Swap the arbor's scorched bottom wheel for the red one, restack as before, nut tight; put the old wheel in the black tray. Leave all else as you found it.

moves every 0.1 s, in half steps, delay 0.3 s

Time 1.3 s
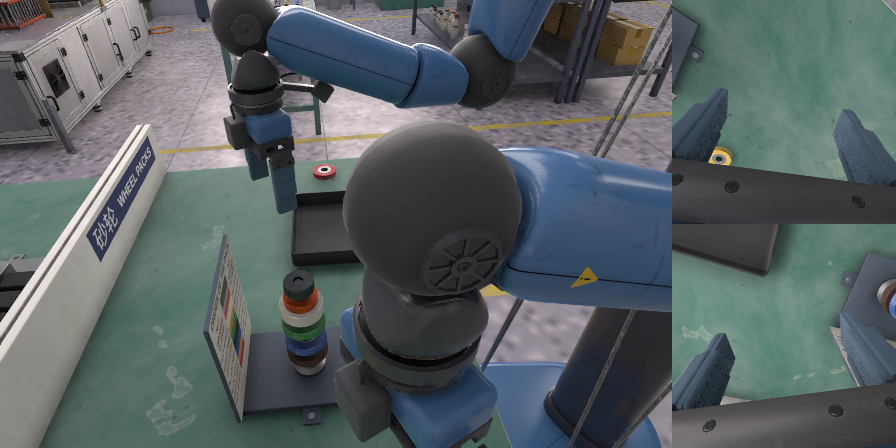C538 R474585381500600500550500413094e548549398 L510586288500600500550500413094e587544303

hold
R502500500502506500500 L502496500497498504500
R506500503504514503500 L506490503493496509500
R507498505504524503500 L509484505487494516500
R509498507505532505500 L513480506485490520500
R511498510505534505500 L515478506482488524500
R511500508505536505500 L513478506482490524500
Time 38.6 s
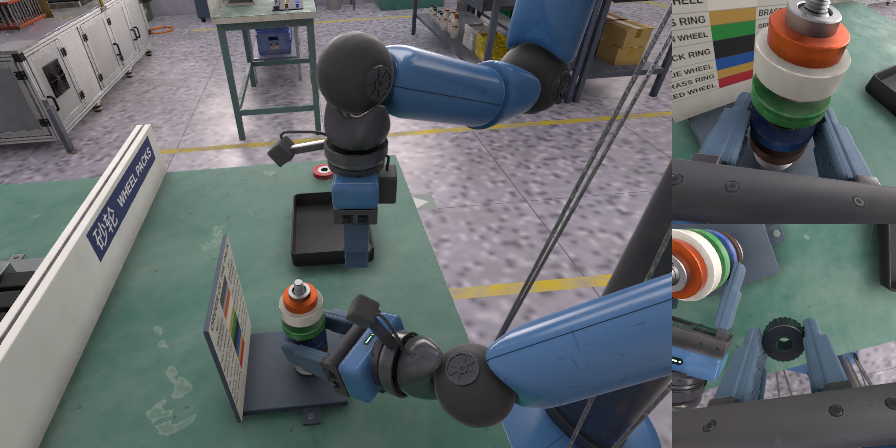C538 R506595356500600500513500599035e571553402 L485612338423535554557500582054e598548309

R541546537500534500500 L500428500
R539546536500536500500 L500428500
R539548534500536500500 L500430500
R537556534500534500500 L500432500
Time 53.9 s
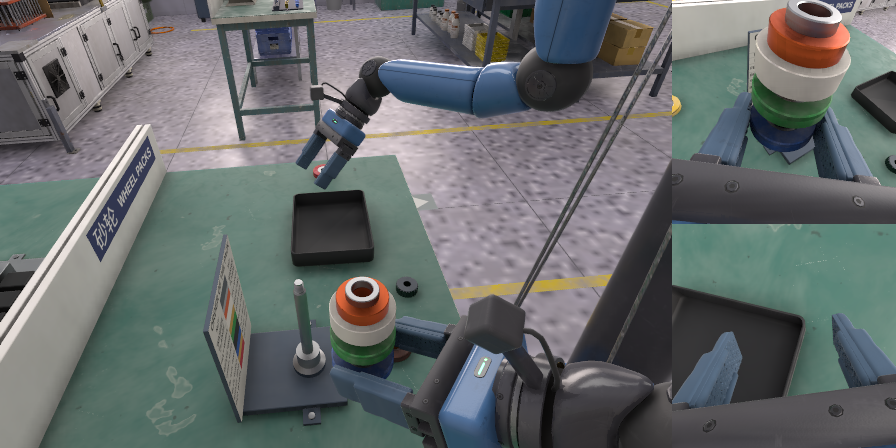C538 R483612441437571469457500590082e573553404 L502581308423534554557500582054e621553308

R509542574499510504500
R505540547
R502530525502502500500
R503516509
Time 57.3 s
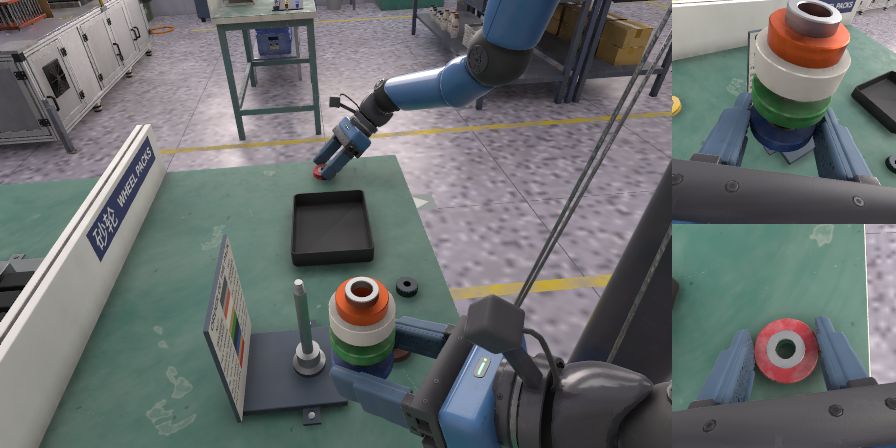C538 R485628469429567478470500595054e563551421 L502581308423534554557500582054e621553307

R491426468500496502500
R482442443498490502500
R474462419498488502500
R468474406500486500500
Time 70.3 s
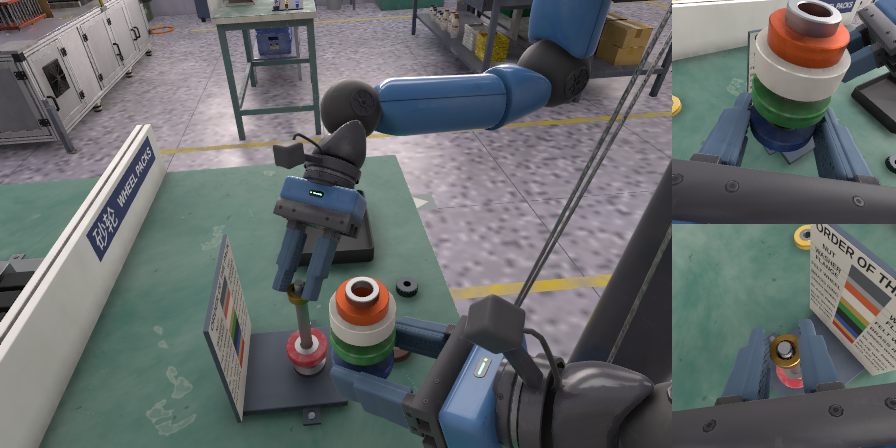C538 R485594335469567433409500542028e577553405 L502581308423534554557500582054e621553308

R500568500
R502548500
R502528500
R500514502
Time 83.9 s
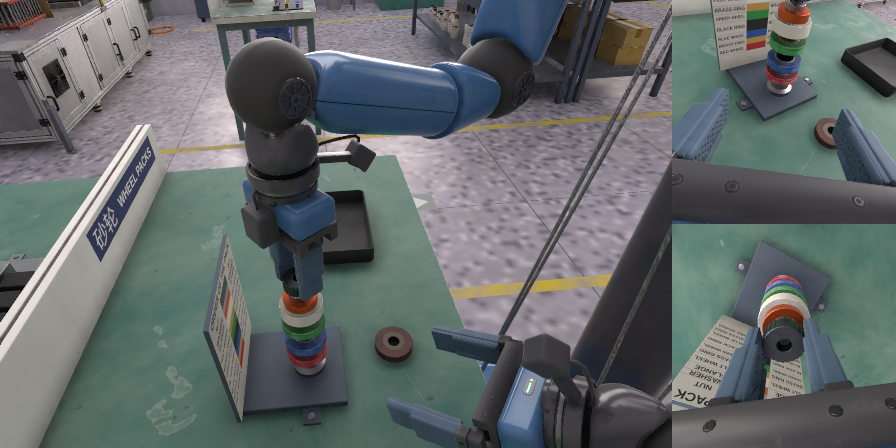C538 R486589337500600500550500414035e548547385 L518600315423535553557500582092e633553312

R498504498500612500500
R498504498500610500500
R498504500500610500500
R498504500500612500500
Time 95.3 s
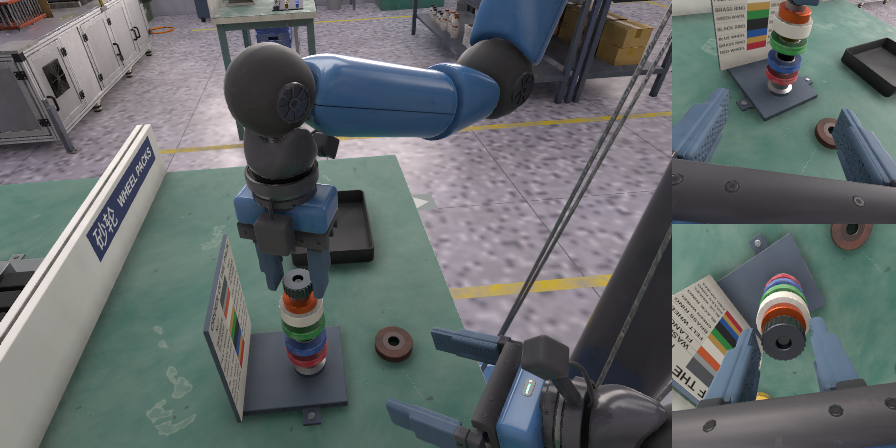C538 R486590337500600500600500495045e548548385 L518601315423535554557500582092e633553312

R500500502500392500500
R500500500500392500500
R500500500500390500500
R500500500500390500500
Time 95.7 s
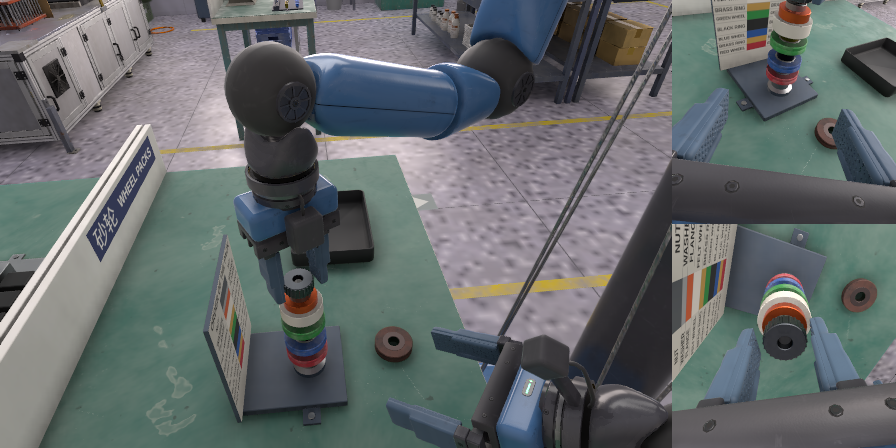C538 R486590337500600500571500570045e548547384 L518601315423535553557500582092e633553312

R500498500500394500500
R500498500500408502500
R500500500500428502500
R502500500500460500500
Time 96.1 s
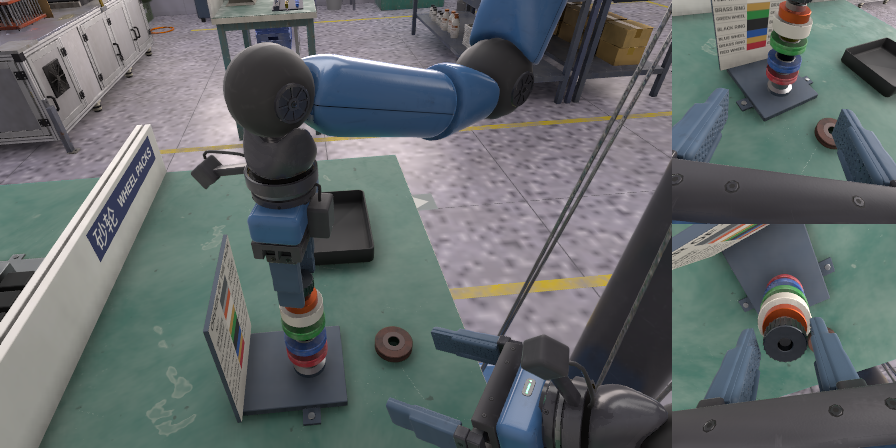C538 R486590337500600500496500600045e548547384 L518601315423535553557500582092e633553312

hold
hold
R500500500500500500460
R500500500500500500460
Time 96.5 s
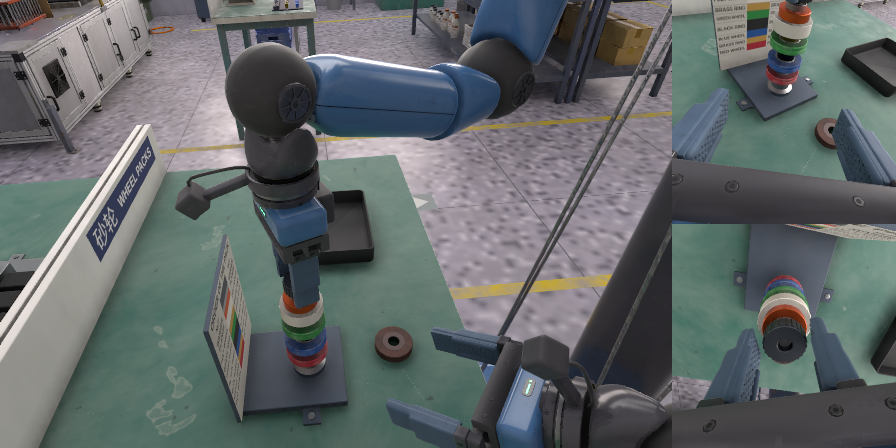C538 R486590337500600500454500589045e548547384 L518601315423535553557500582092e633553312

R500500500500500500460
hold
R500498500500500500460
R500498500500500500490
R500498500500504500490
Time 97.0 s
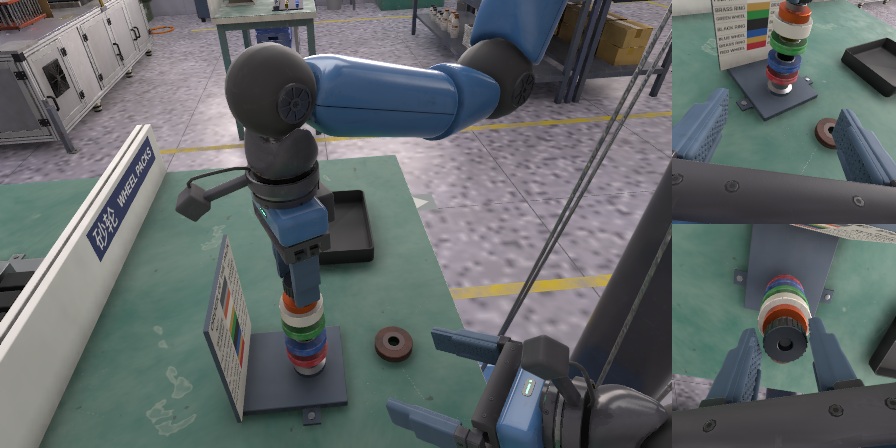C538 R486590337500600500454500589036e548547384 L518601315423535554557500582092e633553312

R500498500500528500490
R500498500500558500500
R500498500500584500500
R500498498500600500500
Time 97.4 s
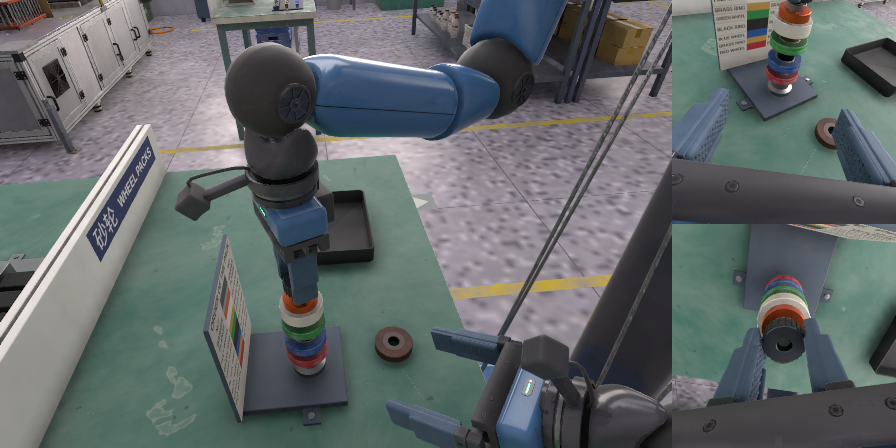C538 R486590337500600500462500593036e548547384 L518601315423535554557500582092e633553312

R500498498500608500500
R500498498500610500500
R500498498500610500500
R500498498500610500500
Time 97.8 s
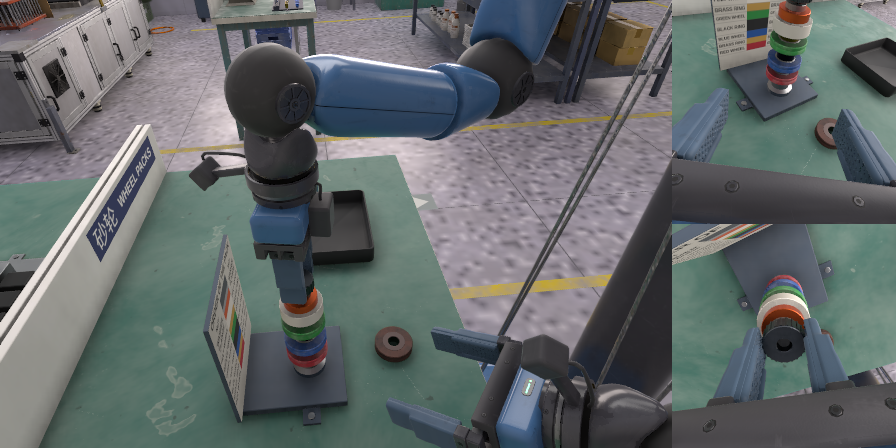C538 R486590337500600500533500595036e548547384 L518600315423535553557500582092e633553312

R500498498500610500500
R500498498500610500500
R500498498500608500500
R500498498500608500500
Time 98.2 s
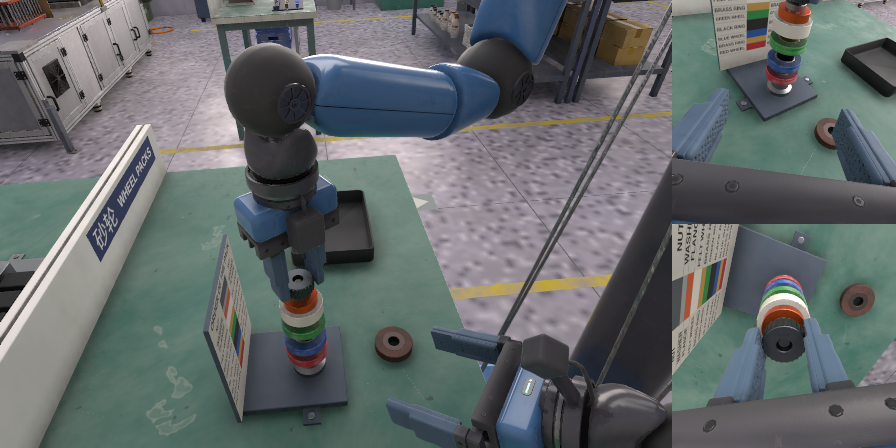C538 R486590337500600500592500539036e548547385 L518600315423535553557500582092e633553312

R500498498500610500500
R498498498500610500500
R498498498500610500500
R498498498500610500500
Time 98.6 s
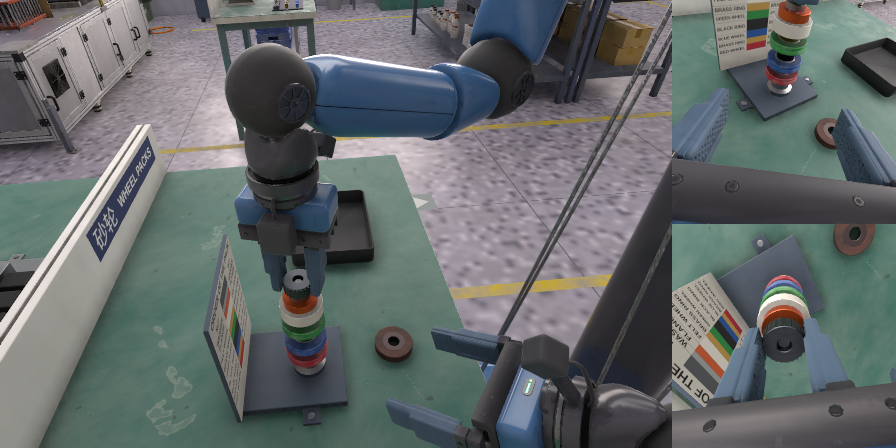C538 R486590337500600500591500459036e548548385 L518600315423535553557500582092e633553312

R498498498500610500500
R498500498500610500500
R498500498500610500500
R498498498500610500500
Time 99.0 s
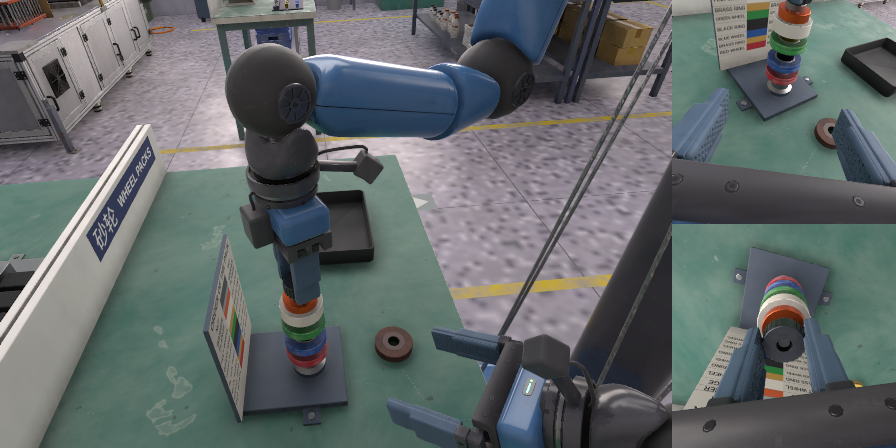C538 R486590337500600500531500405036e548547385 L518600315423535553557500582092e633553312

R498498500500610500500
R498498500500610500500
R498498500500610500500
R498498500500610500500
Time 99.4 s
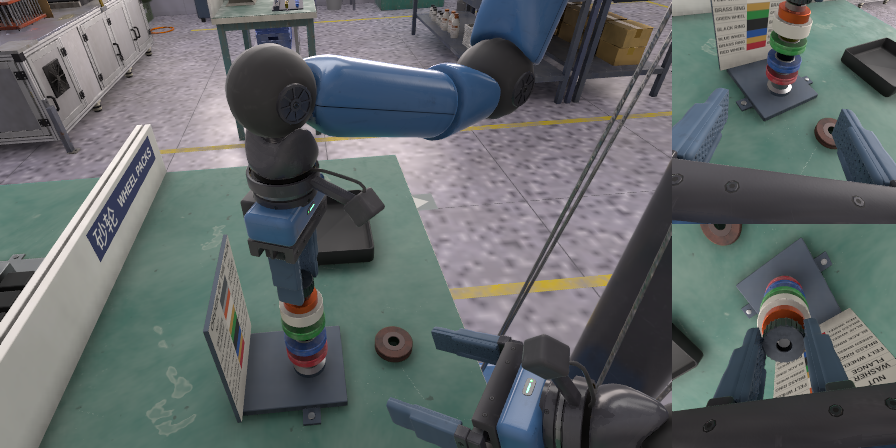C538 R486590337500600500450500413036e548548385 L518601315423535553557500582092e633553312

R498498500500610500500
R498498500500610500500
R500498500500610500500
R500498500500606500500
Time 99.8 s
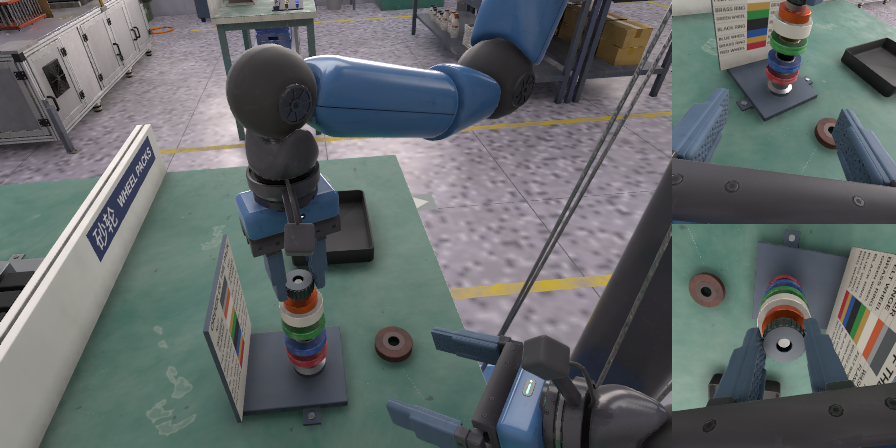C538 R486590337500600500402500479036e548548385 L518600315423535553557500582092e633553312

R500498500500592500500
R500498500500572500510
R500498500500540500500
hold
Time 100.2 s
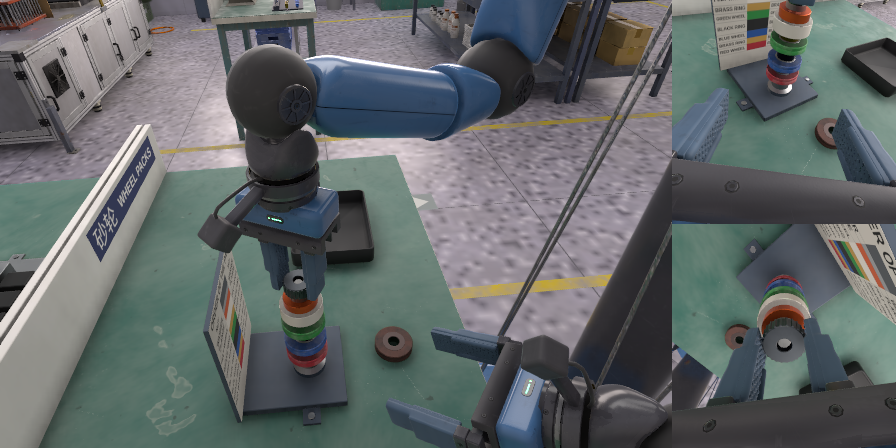C538 R486590337500600500416500554036e548548385 L518601315423535554557500582092e633553312

hold
hold
hold
hold
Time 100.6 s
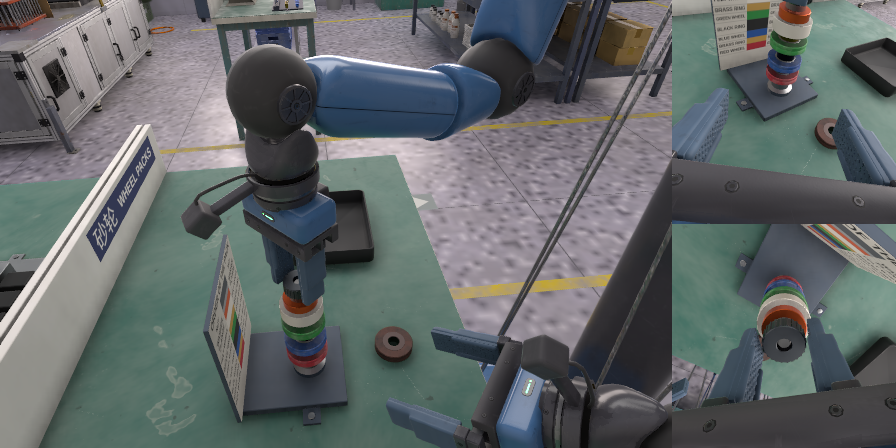C538 R486590337500600500426500568046e548548385 L518600315423535553557500582092e633553312

hold
R502500500500472500500
R500500500500442500500
R500500500500416500500
R500500500500398500500
R500500500500392500500
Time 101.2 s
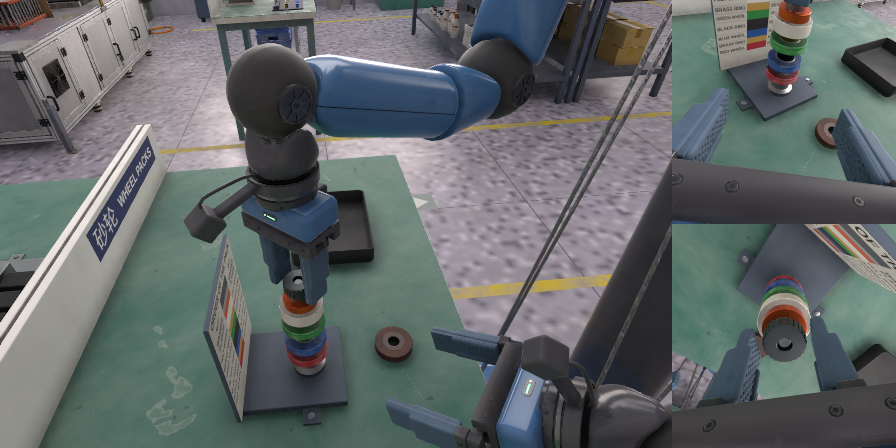C538 R486590337500600500414500550046e548548385 L518601315423535553557500582092e633553312

R500500500500392500500
R500498500500390500500
R500498500500390500500
R500500500500390500500
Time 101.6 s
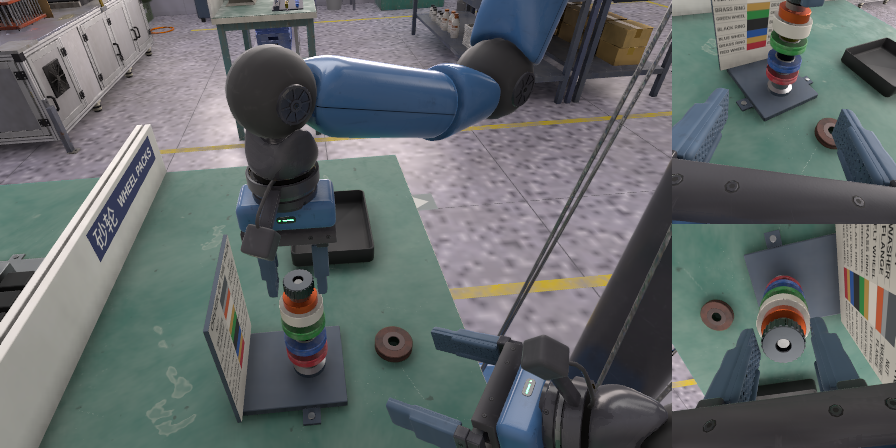C538 R486590337500600500404500474046e548548385 L518601315423535553557500582092e633553312

R502500500500390500500
R502500500500390500500
R500500500502390500500
R500500500502390500500
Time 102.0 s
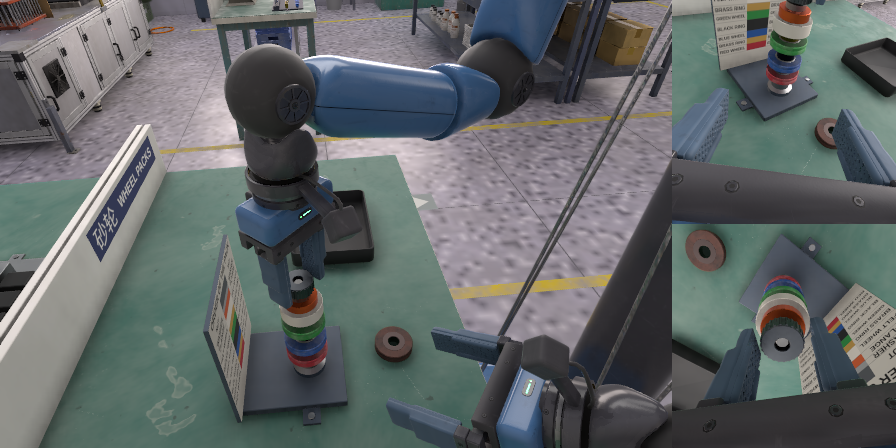C538 R486590337500600500455500411046e548547385 L518601315423535553557500582092e633553312

R500498500500392500500
R500498502500392500500
R500500502500390500500
R500500500500390500500
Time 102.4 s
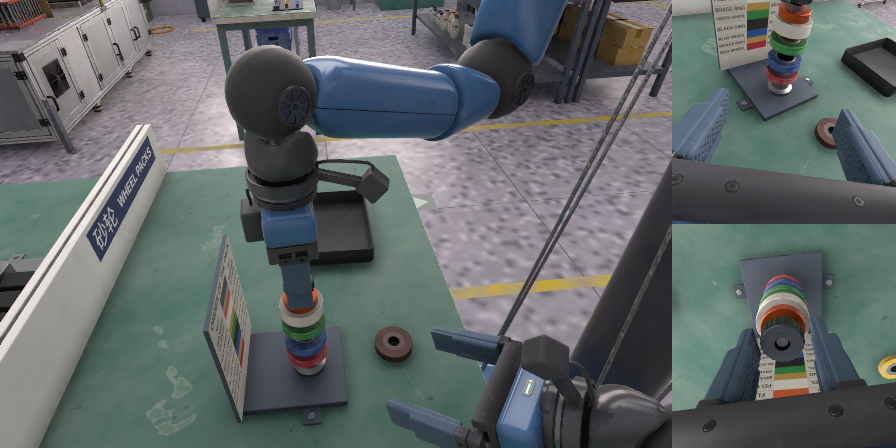C538 R486590337500600500536500407046e548547384 L518601315423535553557500582092e633553312

R500500500500390500500
R500500500500390500500
R500500500500390500500
R502498500500390500500
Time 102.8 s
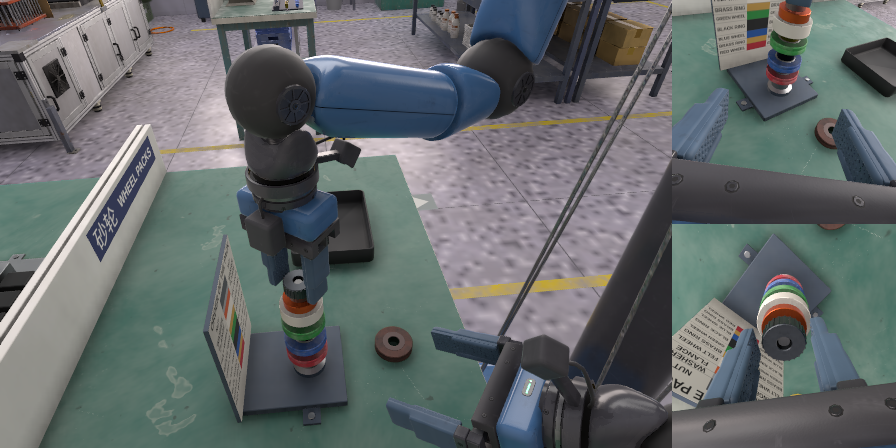C538 R486590337500600500593500464046e548547384 L518601315423535553557500582092e633553312

R502498500500390500500
R500500500500390500500
R500500500500390500500
R500500500500392500500
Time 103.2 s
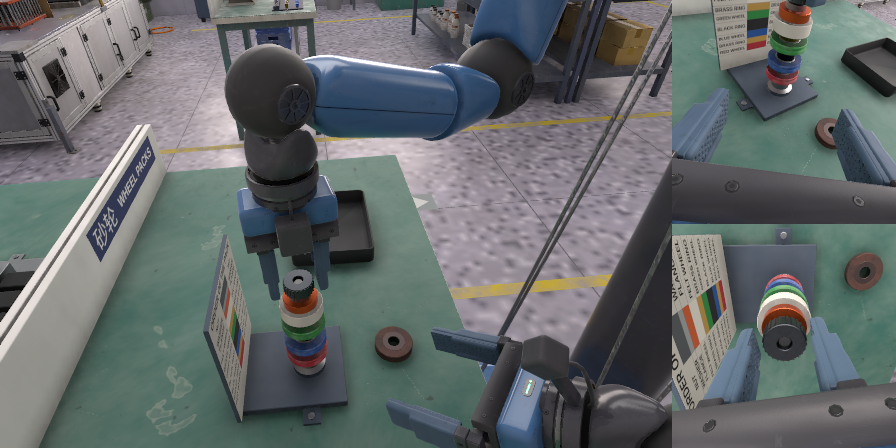C538 R486590337500600500589500545046e548547385 L518601315423535553557500582092e633553312

R500500500500390500500
R500498500500390500500
R500498500500394500500
R500500500500408500500
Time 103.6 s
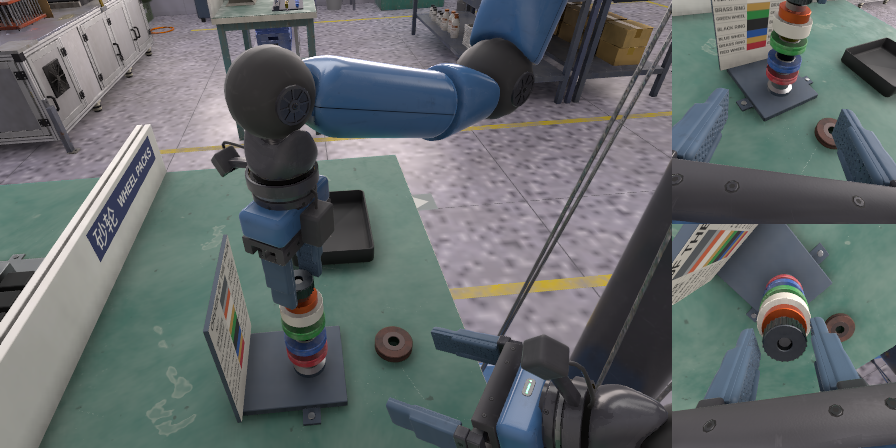C538 R486590337500600500527500596046e548547384 L518601315423535553557500582092e633553312

R500500500500428500500
R500498500500460500500
hold
hold
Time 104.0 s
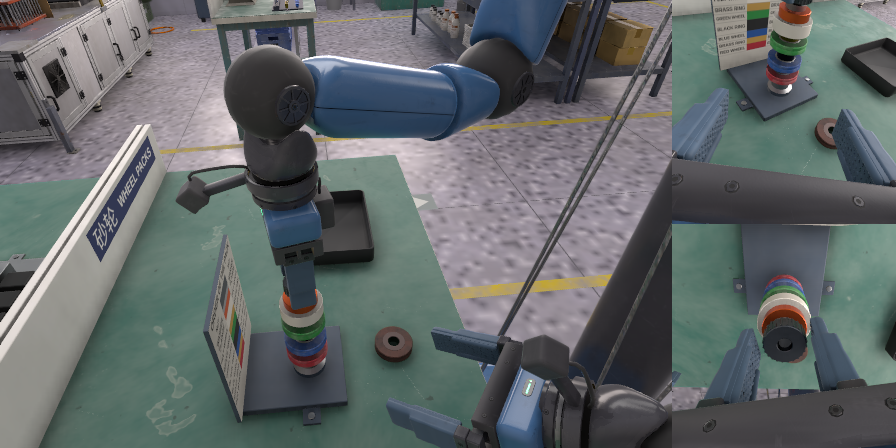C538 R486590337500600500459500591046e548547384 L518601315423535553557500582092e633553312

R500500500500500500460
R500500500500500500460
R500500500500500500460
hold
R502500500498500500465
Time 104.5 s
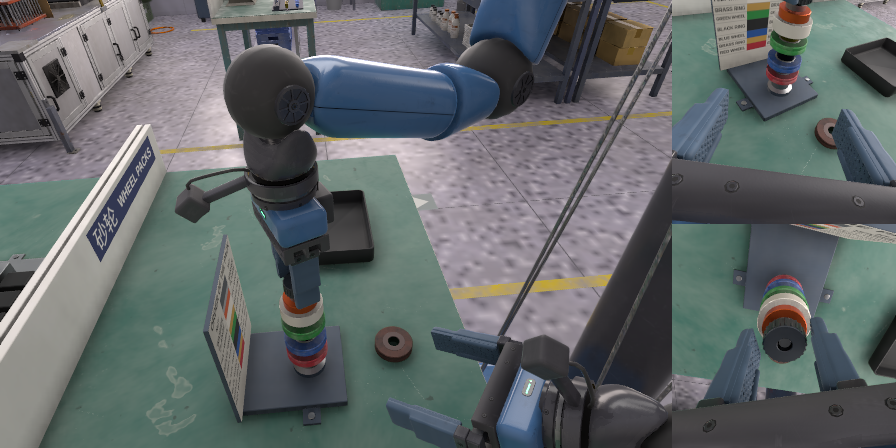C538 R486590337500600500454500589046e548547384 L518601315423535553557500582092e633553312

hold
R502500500500500500500
hold
hold
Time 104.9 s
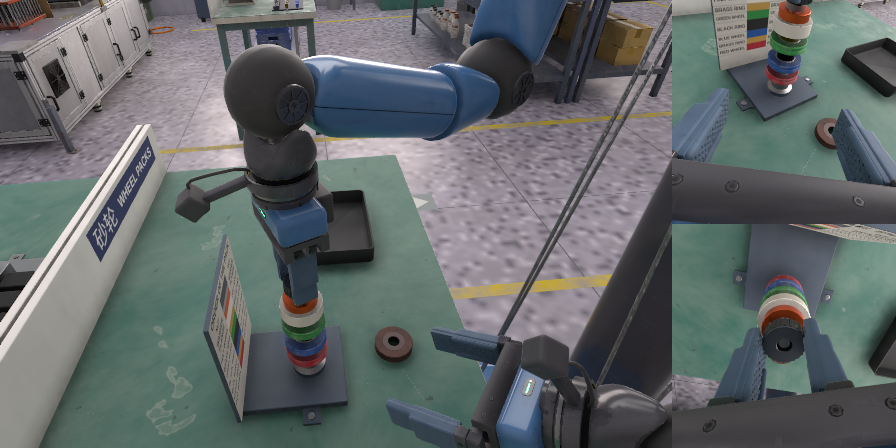C538 R486590337500600500454500589035e548547384 L518601315423535553557500582092e633553312

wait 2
R502500500500518500500
R502500500500536500500
R502500500500548500500
R502500500500556500500
R502500500500560500500
R502500498500560500500
